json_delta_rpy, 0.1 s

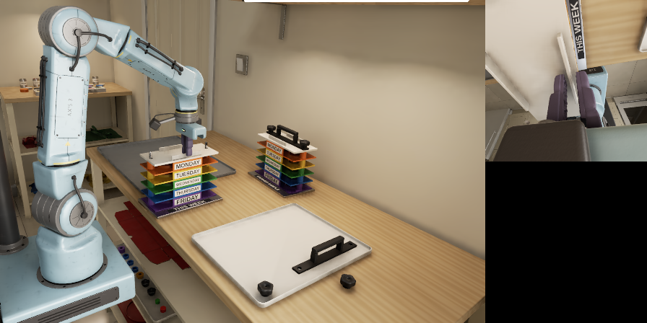R 407 37 181, -1 -1 -100, 3 -100 1, 12. Base. Camera -85 -870 546, 57 74 -36, 80 -60 6

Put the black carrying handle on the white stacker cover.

{"arm": {"position": {"x": 2.2, "y": -8.4, "z": 9.0}}}
